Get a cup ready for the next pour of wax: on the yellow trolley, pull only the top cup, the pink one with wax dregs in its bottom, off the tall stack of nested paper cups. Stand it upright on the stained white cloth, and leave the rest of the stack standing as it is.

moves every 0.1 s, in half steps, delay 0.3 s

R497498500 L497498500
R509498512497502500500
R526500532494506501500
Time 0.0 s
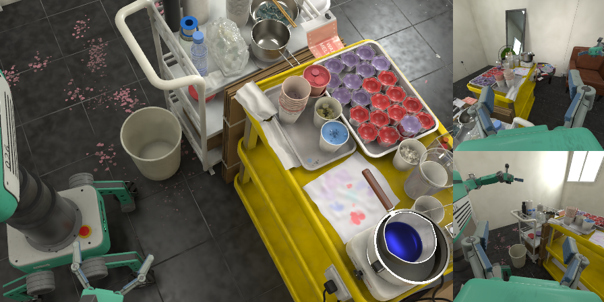C565 R451714295511507599597522488116e376735199 L447693449572507431433480428116e330702516

R543500556492510501500
R555502570490514500500
R562502580489516501500
R568502585486516502500
R571500588486518502500
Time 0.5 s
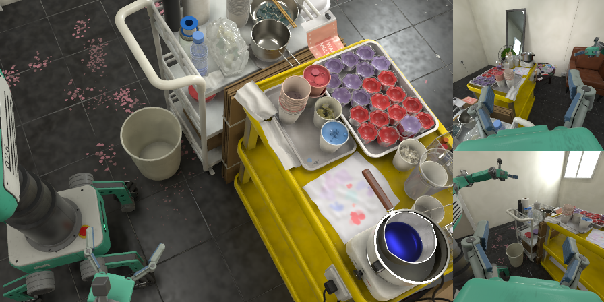C565 R457715303516511598596522482116e384729197 L447693449572507431433480428116e330702516

R570500589487518500500
R550498576493514499500e599426541
R529496550496508499500e563426533 L496496499
R517496521497506500500e527426521
R515498509497506500500e515432517
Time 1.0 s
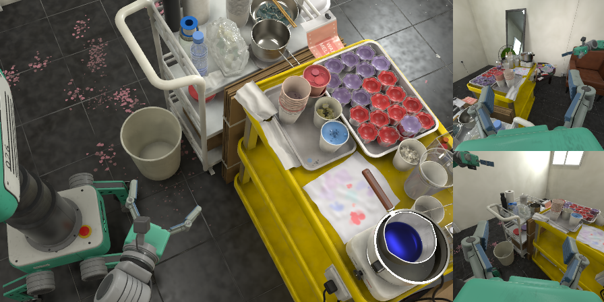C565 R475716326529523593592520467116e414707201 L447693449572507431433480428116e330702516

R515498509497506500500
R515498514496504499500
R513498515496504499500
R512498517497504500500
R512498517497504500500
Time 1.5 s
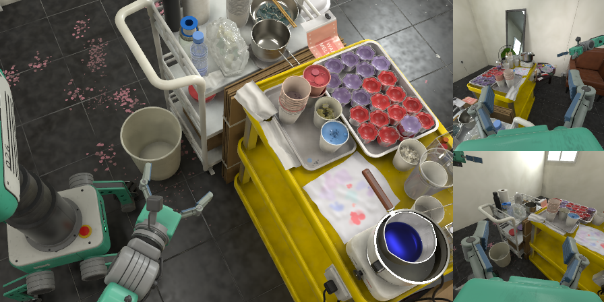C565 R480716332533526591590519462116e424690208 L447693449572507431433480428116e329703516

R514498518497504500500
R529500535496508499500e535422565
R549502561492512501500e555398606
R564506580487514500500e565396636
R570506587486516502500e561416643 L499498502
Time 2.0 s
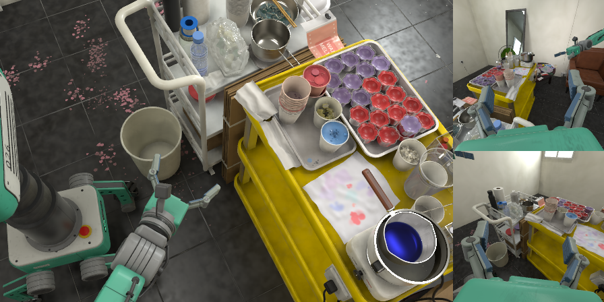C565 R484716337536528589589518458116e428675215 L447693449572507431433480428116e329703516

R570506587487518500500e552438642
R570506587487518500500e545456638
R571508585487518500500e539470636
R570510582486518502500e533482634
R572514581486518502500e525490638
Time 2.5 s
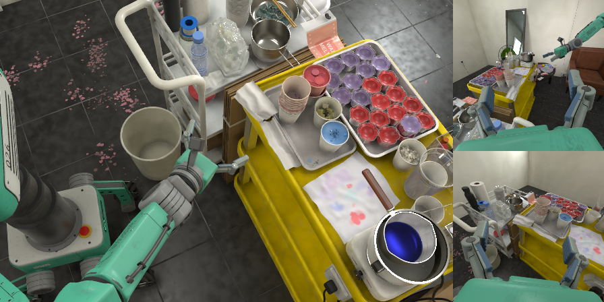C565 R502718358547538580582514445116e443654247 L447693449572507431433480428116e330702516

R572516581487516500500e516494646
R573518579487516500500e505500653
R571520578487518500500e500512654
R568526573489518501500
R564528565489516501500
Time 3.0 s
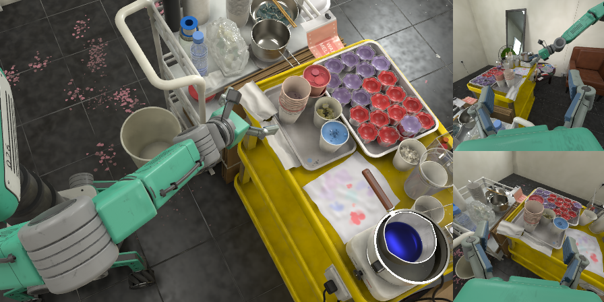C565 R521723380557548567573507433116e450649282 L447693449572507431433480428116e330702516

R555528550492512501500
R542524537493510499500
R527516518494508501500
R511504506
hold
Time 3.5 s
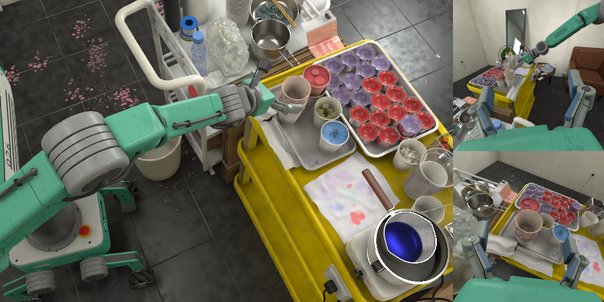C565 R538730397564555554564501423116e449655317 L447693450572507431433480428116e330702516

hold
R499498494
hold
hold
R496496495
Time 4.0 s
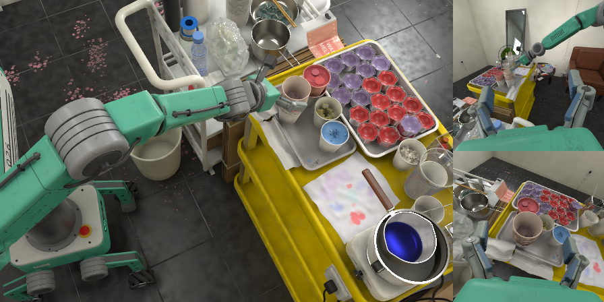C565 R540732399565556551562500422116e447659325 L447693449572507431433480428116e330702516

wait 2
R498496496
hold
R501498498501500498481
R509506505
R519516512
R525522520
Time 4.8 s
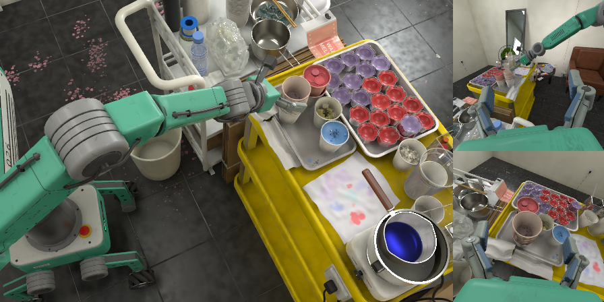C565 R540732399565556551562500422116e447658324 L447693449572507431433480428116e330702516

R528522522
R527520521
R522516517
R517512511
R511508506
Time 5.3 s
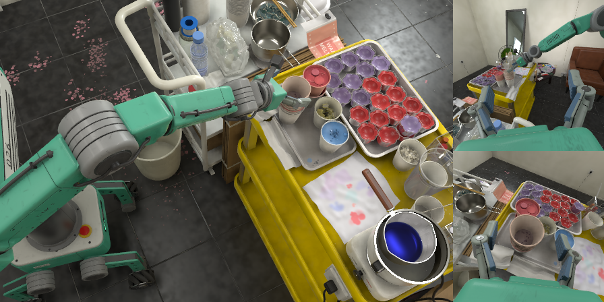C565 R546736403565556552562500422097e450666329 L447693450572507431433480428116e330702516

R504502501
hold
hold
hold
hold
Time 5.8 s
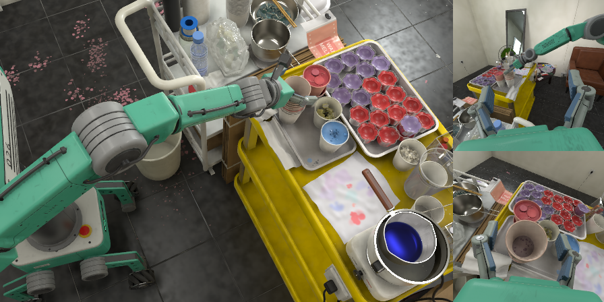C565 R550740407565556552562500422097e452674332 L447693449572507431433480428116e330702516

R498496496
hold
hold
R498496496500500500469
hold
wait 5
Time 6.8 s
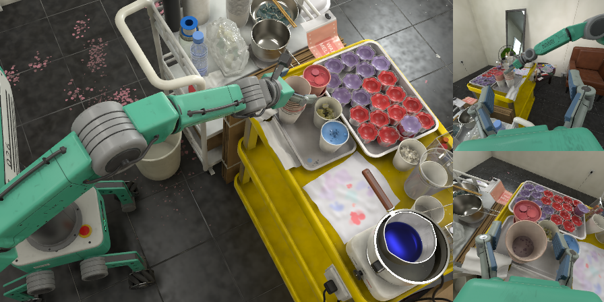C565 R550740406565555552562500422077e452674332 L447693449572507431433480428116e330702516

hold
R498482496
R498466496
R498450496
R495442496
R498434496
R498432496
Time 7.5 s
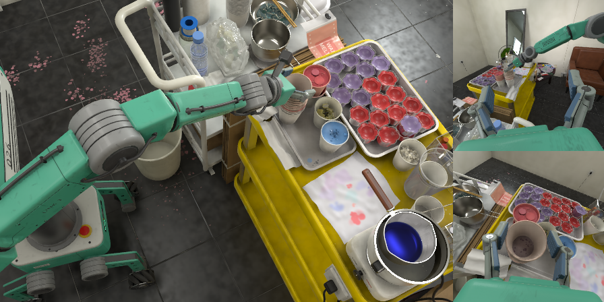C565 R550736406565555552562500422070e451672332 L447693449572507431433480428116e330702516

R498438496
R498448496502500501500
R498468496
hold
hold
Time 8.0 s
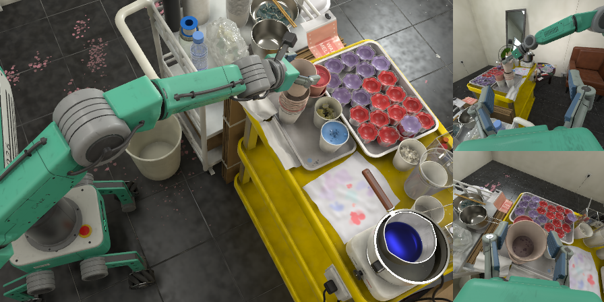C565 R550720406565555552562500422070e446665333 L447693449572507431433480428116e330702516

hold
hold
R504494475500502500500
R511494453500506500500
R517496432500508500500
R519506423500508500500
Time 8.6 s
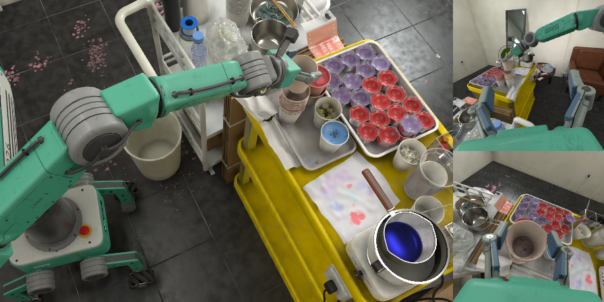C565 R550718406565556552562500422070e446664333 L447693449572507431433480428116e330702516

R522520416500510500500
R523536412500512500500
R526548411500512500500
R526554414500512500500
R529558414500512500500
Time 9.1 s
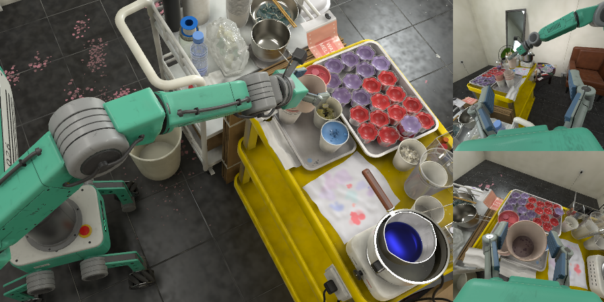C565 R555720391568556548557500418070e448660324 L447693449572507431433480428116e330702516

R532560416500514500500
R537560420500514500500
R539558424498512499500
R538554431498512499500
R536550437501510498500
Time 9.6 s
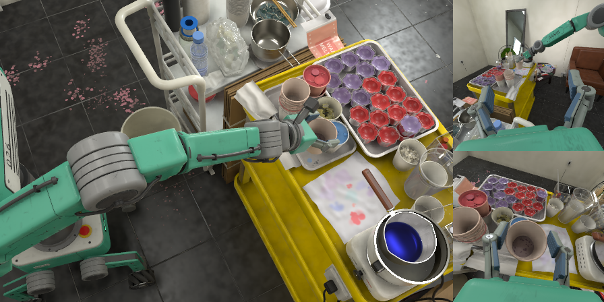C565 R562734369573556540548500412070e456663312 L447693449572507431433480428116e330702516

R531550450501508498500
R524548463500506500500
R513544477
R505538486
R501530493
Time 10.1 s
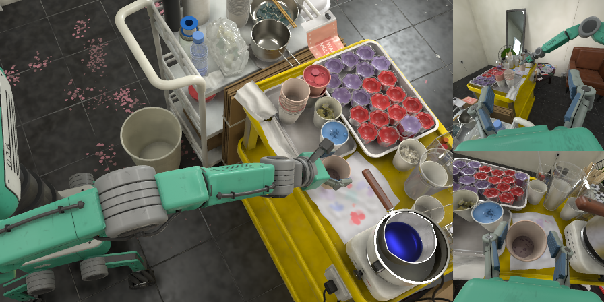C565 R572749352577555533539500408070e464675304 L447693449572507431433480428116e330702516

R498520496
R498508499
hold
hold
R498498496
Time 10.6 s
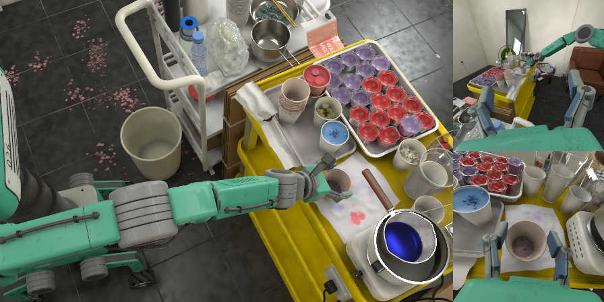C565 R575759349577556531538500407070e467683302 L447693449572507431433480428116e329702516

R498498496501500498540
R498498496501500498540
R498498496500500500540
R497498498500500500540
R498498499500500500540
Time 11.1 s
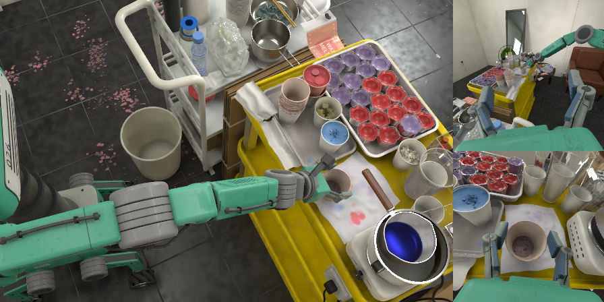C565 R575759349577555531538500407070e468683302 L447693449572507431433480428116e329702516

R500498497500500500531
hold
hold
R497496498
hold
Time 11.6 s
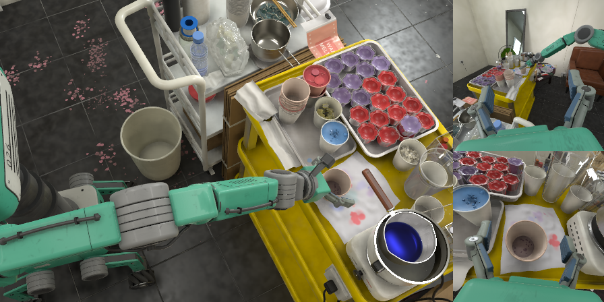C565 R575760349577555531538500407110e468684302 L447693449572507431433480428116e329702516

hold
hold
R485484491
R469468484
R453450479e482438478
R444444477e474428478
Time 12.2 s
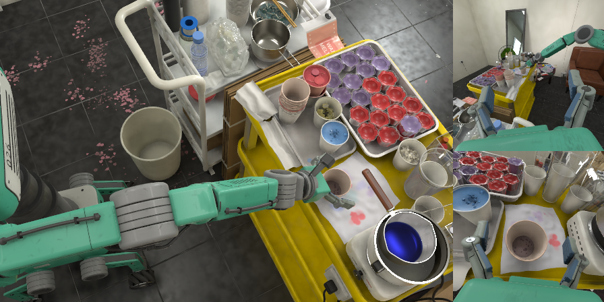C565 R575760349577555531538500407116e468683302 L447693449572507431433480428116e329702516

R441440472e467424474
R439438471
R442444473500500503500
R453452479
R474472488
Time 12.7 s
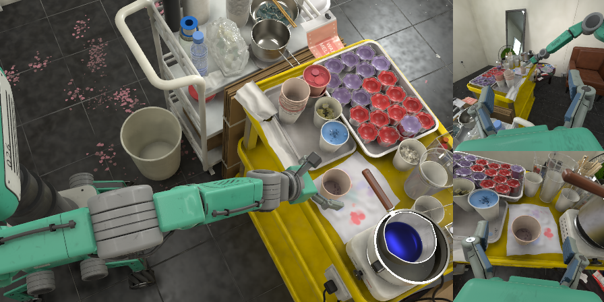C565 R563748345578555531538499407116e462667294 L447693449572507431433480428116e329702516

R491490493
hold
hold
hold
hold
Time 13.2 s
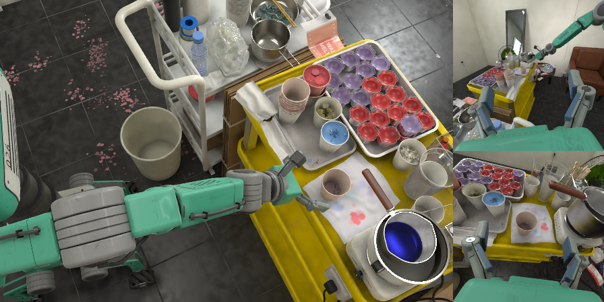C565 R554739341577556531538500407116e455655289 L447693449572507431433480428116e329702516

R500498500
hold
hold
hold
hold
hold
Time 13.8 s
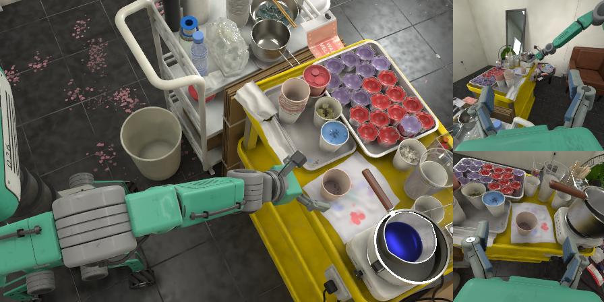C565 R554739341577556531538500407116e455656290 L447693449572507431433480428116e330702516

hold
hold
hold
hold
hold
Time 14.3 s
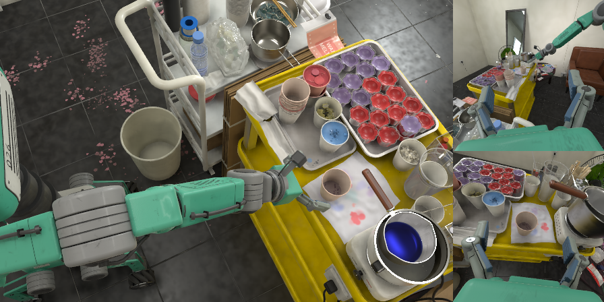C565 R554739341577556531538500407116e455656290 L447693449572507431433480428116e330702516

hold
hold
hold
hold
hold
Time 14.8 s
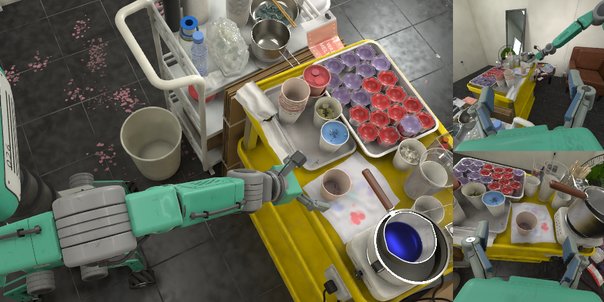C565 R554739341577556531538500407116e455656290 L447693449572507431433480428116e330702516

done
